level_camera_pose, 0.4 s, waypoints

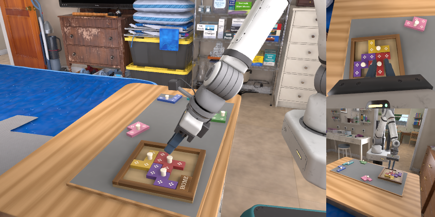R 19 386 600, -51 85 13, 27 2 96, 22. Camera 462, 0 42 91, 100 0 0
R505596400449585513527502596022

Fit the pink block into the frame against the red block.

R495591420451583526550503586030
